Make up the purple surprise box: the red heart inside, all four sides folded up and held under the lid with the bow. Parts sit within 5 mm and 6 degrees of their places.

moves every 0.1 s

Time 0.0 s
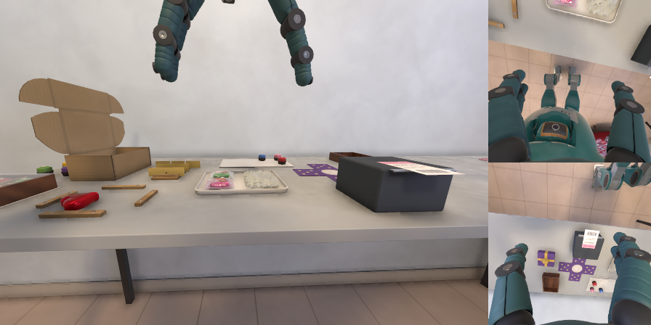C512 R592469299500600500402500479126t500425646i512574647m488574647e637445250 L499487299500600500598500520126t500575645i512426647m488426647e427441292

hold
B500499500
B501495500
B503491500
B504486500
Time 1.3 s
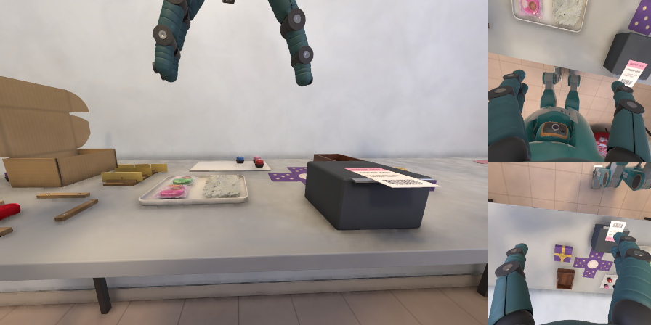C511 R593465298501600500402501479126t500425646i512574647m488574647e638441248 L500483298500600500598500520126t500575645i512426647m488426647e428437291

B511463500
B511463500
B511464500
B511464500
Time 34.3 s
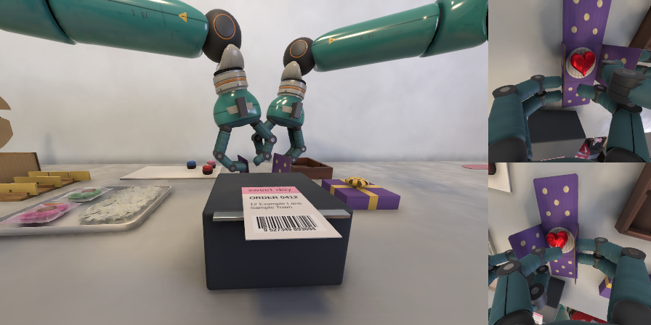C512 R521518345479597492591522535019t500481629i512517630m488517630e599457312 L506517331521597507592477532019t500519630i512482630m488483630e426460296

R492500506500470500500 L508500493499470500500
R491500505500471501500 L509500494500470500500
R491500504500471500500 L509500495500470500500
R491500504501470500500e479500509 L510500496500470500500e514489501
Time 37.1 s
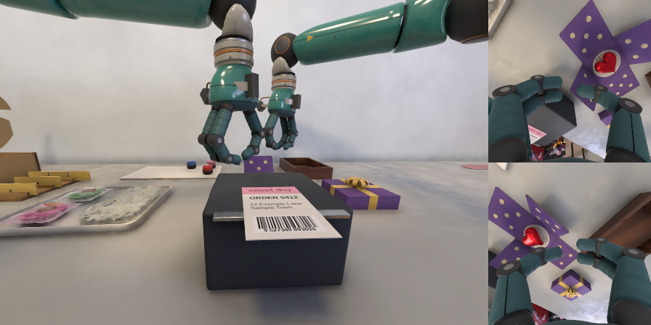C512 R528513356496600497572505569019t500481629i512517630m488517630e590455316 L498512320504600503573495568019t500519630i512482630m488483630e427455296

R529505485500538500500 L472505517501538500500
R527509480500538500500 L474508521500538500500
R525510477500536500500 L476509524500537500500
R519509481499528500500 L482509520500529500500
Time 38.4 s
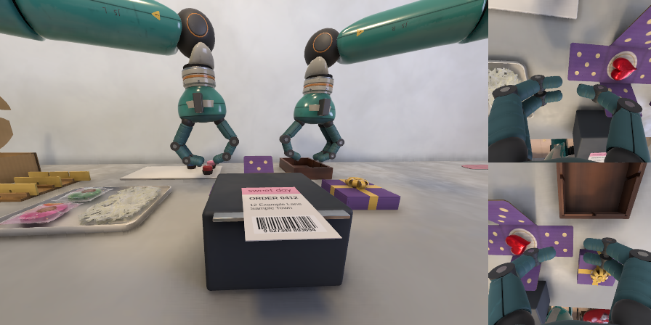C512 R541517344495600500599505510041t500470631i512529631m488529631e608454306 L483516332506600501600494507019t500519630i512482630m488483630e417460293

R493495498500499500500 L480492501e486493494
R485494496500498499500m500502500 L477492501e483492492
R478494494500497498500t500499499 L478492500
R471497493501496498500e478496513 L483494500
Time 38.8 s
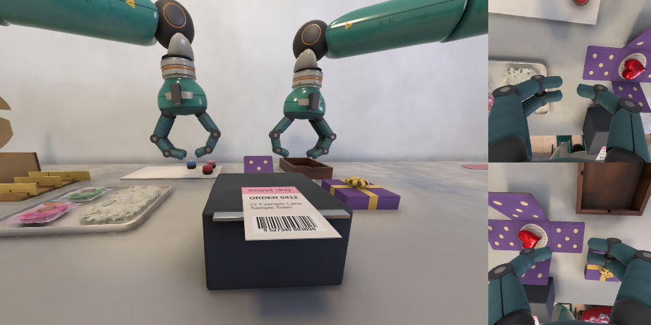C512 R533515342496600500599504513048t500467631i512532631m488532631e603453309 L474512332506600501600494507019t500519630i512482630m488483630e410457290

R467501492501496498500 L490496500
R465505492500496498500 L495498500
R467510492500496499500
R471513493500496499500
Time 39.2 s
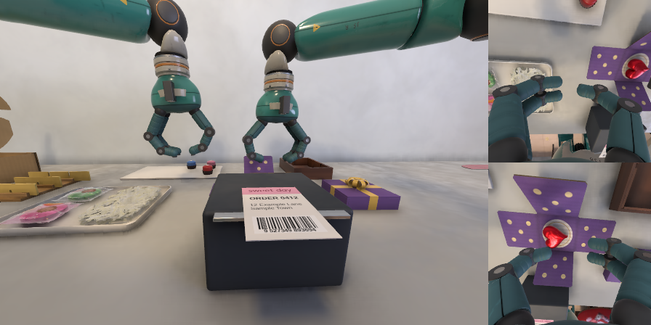C512 R519518339499600500598501520049t500466630i512532631m488532631e592454315 L472511332506600500600494507019t500519630i512482630m488483630e408457289

R477516494500497499500
R485518496
R492520498500499500500
R497519500
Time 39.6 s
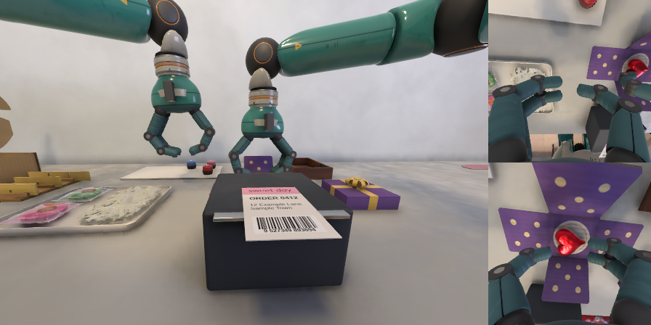C512 R513526337500600500597500522049t500466630i512532631m488532631e585458318 L472511332506600500600494507019t500519630i512482630m488483630e408457289

R499517500
R500513500
R500509500
R500505501
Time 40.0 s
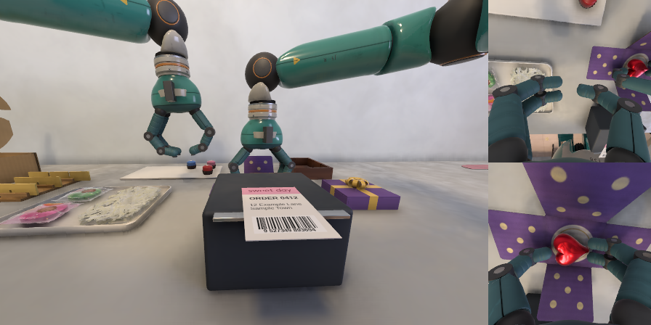C512 R513531337500600500597500522049t500466630i512532631m488532631e584462318 L472511332506600500600494507019t500519630i512482630m488483630e408457289

R500504500
hold
hold
hold
Rt500508499i500492499m500492499
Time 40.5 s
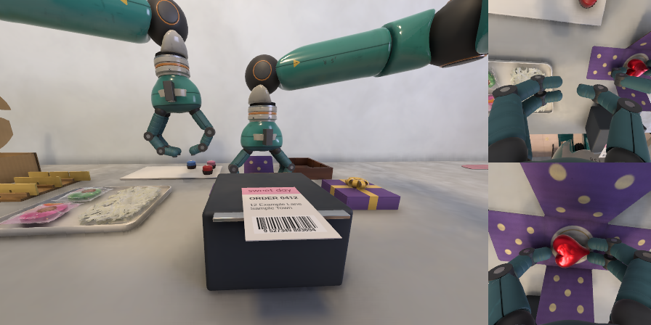C512 R513532337500600500597500522048t500466630i512532631m488532631e584462318 L472511332506600500600494507019t500519630i512482630m488483630e408457289

Rt500512499i500488499m500488499
hold
Rt500504500i500495500m500495500
Rt500500499i500500499m500500499
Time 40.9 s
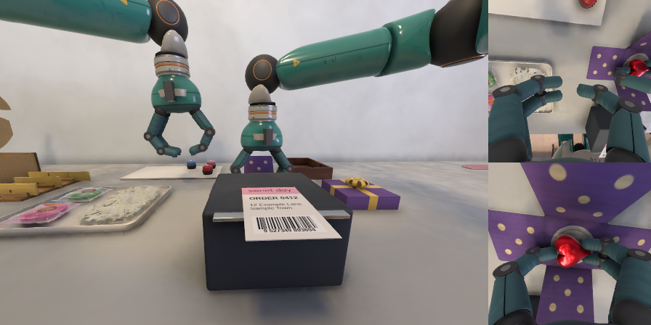C512 R513532337500600500597500522033t500474630i512524631m488524631e584462318 L472511332506600500600494507019t500519630i512482630m488483630e408457289

Rt500501498i500499498m500499498
hold
Rt500503499i500497499m500498499
Rm500498500
hold
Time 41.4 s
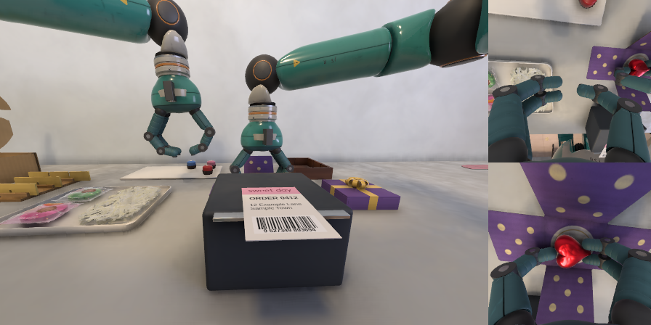C512 R513532337500600500597500522033t500474629i512524630m488524630e584462318 L472511332506600500600494507019t500519630i512482630m488483630e408457289

hold
R500498500
R500497500500501500500
R500497501500505500500
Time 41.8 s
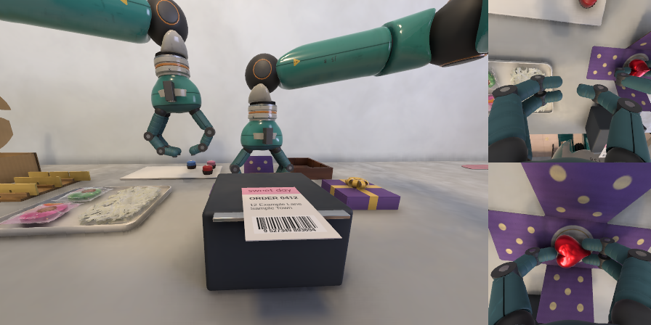C512 R513531337500600500598500522033t500474629i512524630m488524631e584462318 L472511332506600500600494507019t500519630i512482630m488483630e408457289

R500497501500508500500
R500499501500509500500
R500502501500508500500
R500503501
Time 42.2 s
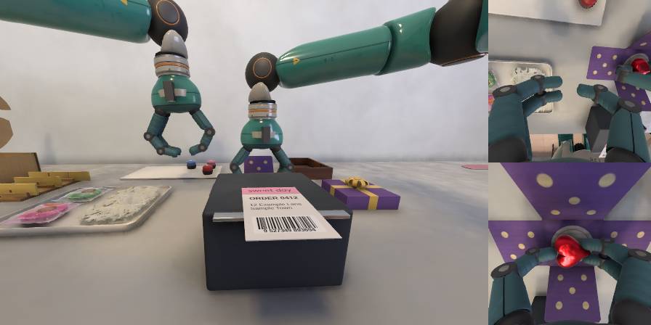C512 R513531338500600500600501510033t500474629i512524630m488524631e584462318 L472511332506600500600494507019t500519630i512482630m488483630e408457289

R500503501
R500502500
hold
hold
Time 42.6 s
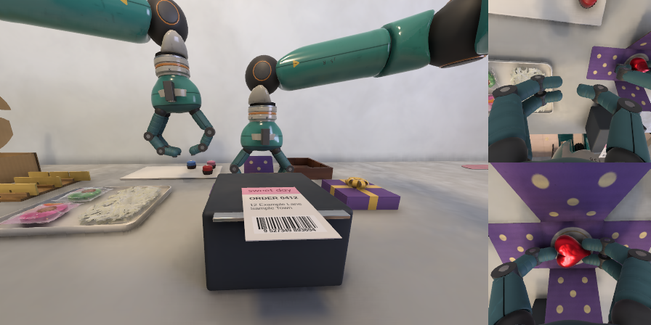C512 R513532338500600500600500509033t500474629i512524630m488524631e584462318 L472511332506600500600494507019t500519630i512482630m488483630e408457289

hold
Rt500501500i500499500m500499500
Rt500499500i500499500m500499500
Rt500498500i500502500m500502500
Rt500497500i500503500m500503500
Rt500496500i500505500m500505500
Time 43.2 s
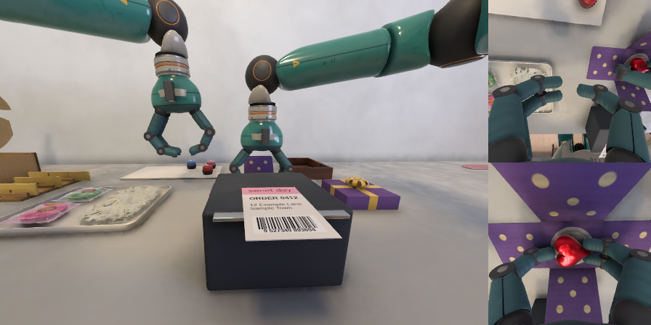C512 R513532338500600500600500509038t500471630i512526631m488526631e584462318 L472511332506600500600494507019t500519630i512482630m488483630e408457289

hold
Ri500503500m500503500
hold
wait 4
R500497500
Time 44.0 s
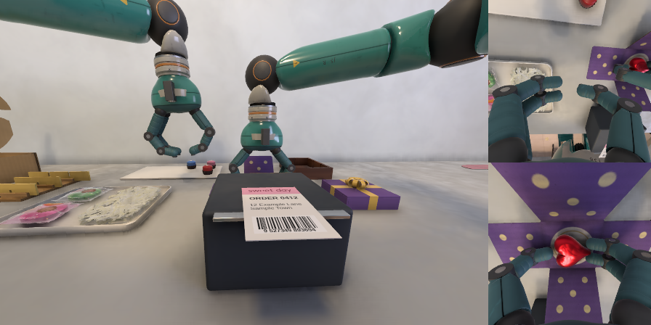C512 R513532338500600500600500509044t500468630i512530631m488530631e584462318 L472511332506600500600494507019t500519630i512482630m488483630e408457289

R500494500
R500490500e498491500
R500485500
R502479500
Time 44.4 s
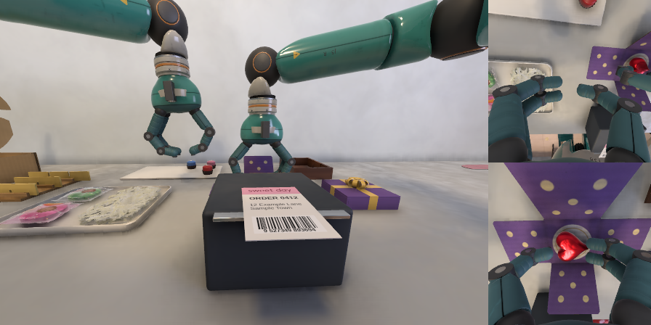C512 R513527338499600500600501509044t500468630i512530631m488530631e584459318 L472511332506600500600494507019t500519630i512482630m488483630e408457289

R506475501500501500500
R513474503
R523477504500500501500
R532482506500500502500 L502501500
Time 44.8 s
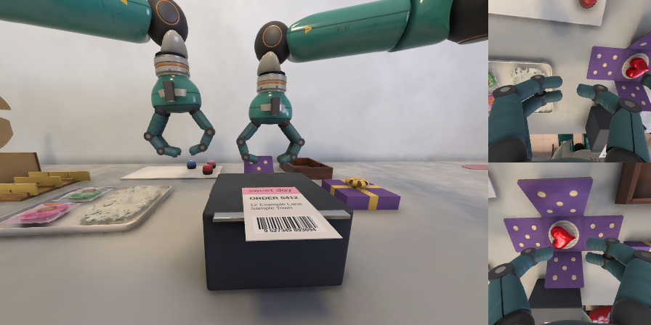C512 R519517339499600500600501508044t500468630i512530631m488530631e590454315 L472511332506600500600494507019t500519630i512482630m488483630e408457289

R538489508500501502500 L505502500
R540497508500501502500 L510503501
R539504508499501502500 L516506501500501500500
R532507507 L521507501500502500500
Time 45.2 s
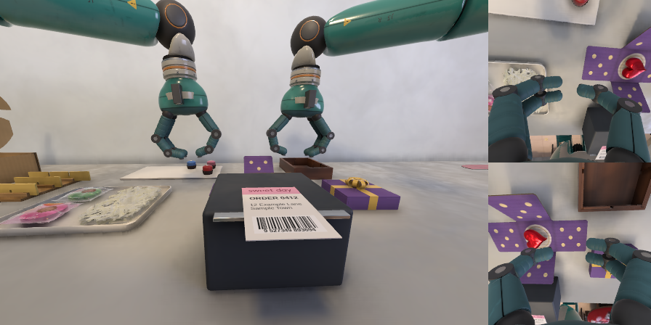C512 R535514342495600500600505507044t500468630i512530631m488530631e604453308 L476513333506600500600494507019t500519630i512482630m488483630e412458291

R521507505500500501500 L523508501500502500500
R510505502 L520507501
R504503500 L514505500500501500500
L507502500
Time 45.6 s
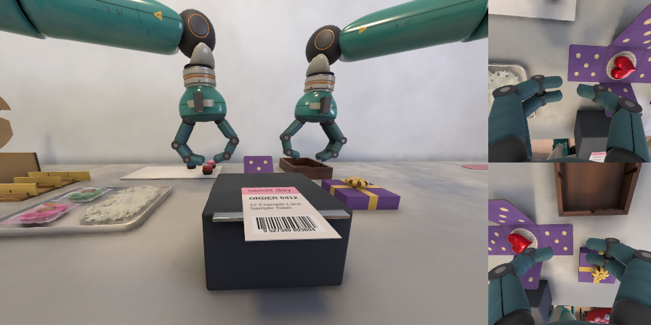C512 R541517344494600500600506507044t500468630i512530631m488530631e608454305 L484516333506600500600494504019t500519630i512482630m488483630e418459294

hold
hold
hold
R500503500t500511500i500491500m500491500 L500504500
R500507500t500513500i500488500m500488500e500500500 L501508500
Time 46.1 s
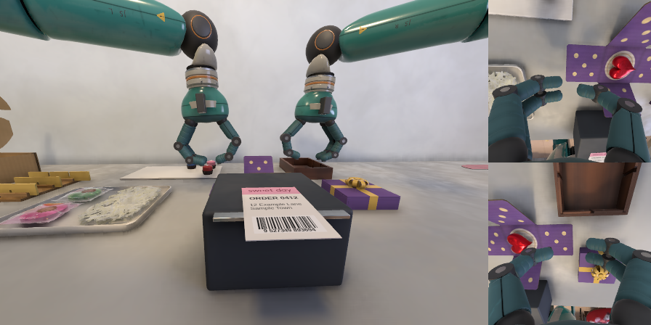C512 R541517344495600500600505507041t500470630i512529631m488529631e608454305 L485516333506600500600494504019t500519630i512482630m488483630e419460294

R500511500t500507500i500494500m500494500e500500500 L501514500
R500512501t500503498i500498498m500498498 L500518500
R500514500t500497500i500497500m500497500 L500520500
R500515500t500499500i500496500m500496500 L500519500
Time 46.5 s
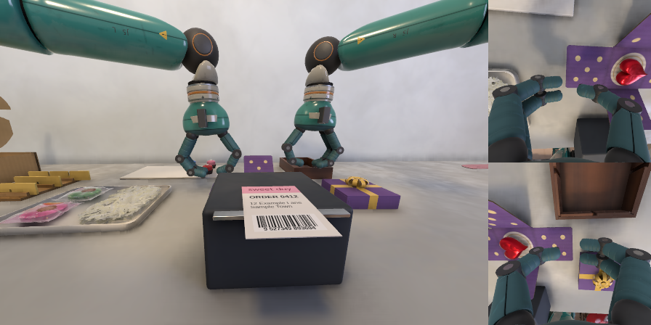C512 R541522344495600500600505507026t500478629i512521630m488521630e608455306 L485523333506600500600494504019t500519630i512482630m488483630e419463294

R500515500t500502501 L500517500
R500515500t500501500i500499500m500499500 L500514500
R500516500t500508497i500495498m500495498 L500512500
R500516500t500503500i500499500m500499500 L500509500
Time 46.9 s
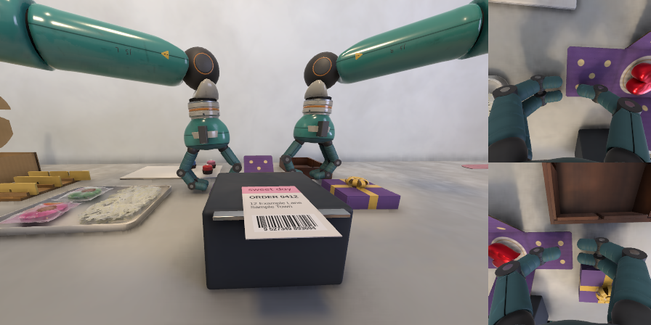C512 R542529344495600500600505507020t500480629i512518630m488518630e608458306 L485530333506600500600494504019t500519630i512482630m488483630e419467294

R500512500t500504499i500496499m500496499 L500505500
R499507500t500499501i500501501m500501501 L501503500
R497503500 L504502500
R494501500i500502501m500502501 L506502500
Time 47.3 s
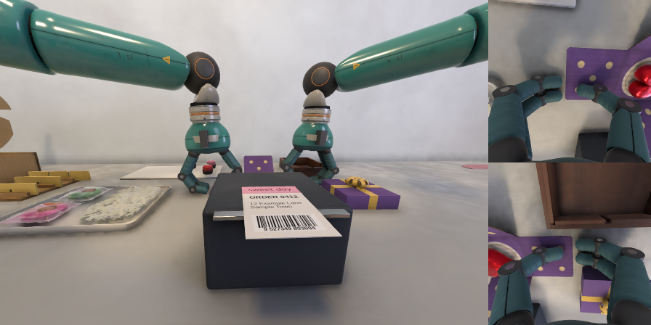C512 R537531344495600500600505506016t500482629i512516630m488516630e603459307 L482530334506600500600494503018t500518630i512482630m488483630e416467296

R494501500 L506501500i500500501
R495500500i500501501m500501501 L504501500
R497499499i500501501m500501501 L503499500
R498498499 L502498500i500501501
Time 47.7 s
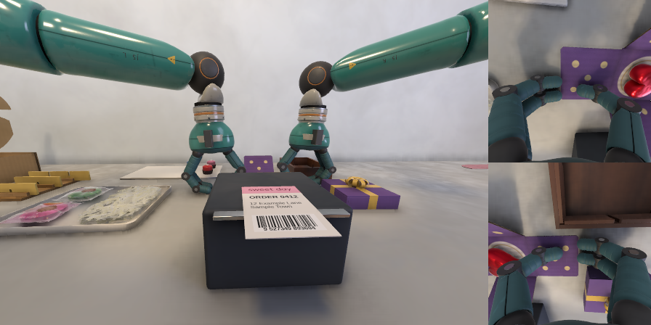C512 R536531344495600500600505506019t500482629i512518631m488518631e602459308 L484530334505600500600495503019t500518630i512482631m488482631e417467297

R499498500 L501498500m500501500
Lm500502500
Li500502499
Ri500498499
R499499500m500498499 L501499501i500503498
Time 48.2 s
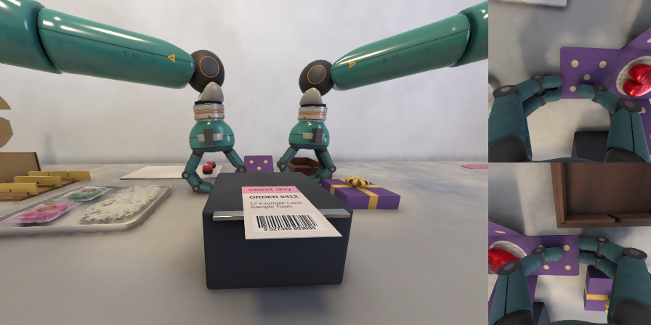C512 R539531344495600500600505507020t500482629i512519631m488519631e606459308 L488531333506600500600494504020t500518630i512482632m488482631e421467295

R499495499 L501495500m500503499
R498490499i500497499 L502490500
R496484499m500497498 L505484500
R494481500i500499499m500499499 L506481500i500499500m500500499
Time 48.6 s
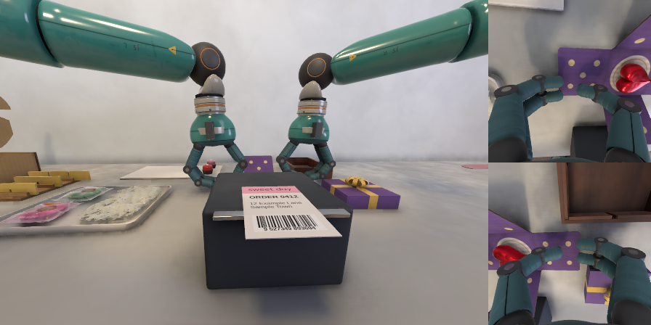C512 R538527343494600500600506507018t500482629i512517631m488517630e606458308 L489526333506600500600494504017t500519630i512484630m488484631e422465295

R491481500 L509480500m500499500
R489482499i500501500 L511482501
R490486499 L510486501
R492490499 L507490500
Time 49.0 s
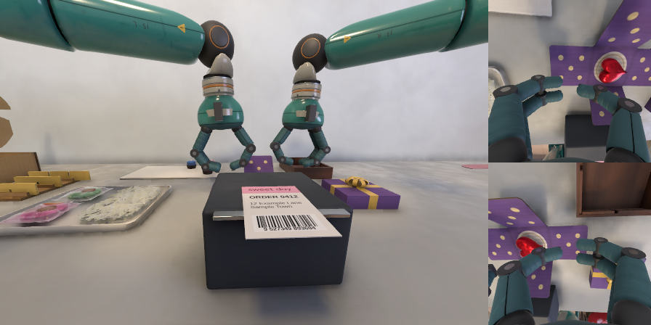C512 R534520343495600500600505507018t500482629i512517630m488517630e603456309 L493519333506600500600494504018t500518630i512483630m488483631e426461296

R498493500 L502493500
R504495501500500501500e503495497 L496495500
R514499501500500505500e517496488 L487499500500500495500
R520506501499500510500e527500481 L480506499500500490500
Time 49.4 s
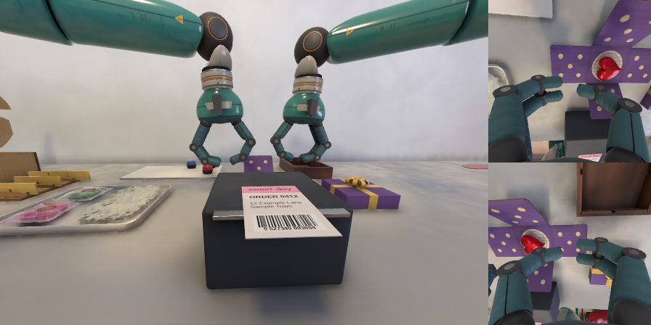C512 R536518343491600500599508507018t500482629i512517630m488517630e606454307 L491517333508600500600492504018t500519630i512483630m488483631e423461295

R518513501499500513500 L481513499500500487500
R512518501499500513500 L487518500501500487500
R508521501499500511500 L492521500501500489500
R504519502500500509500 L497519500500500491500
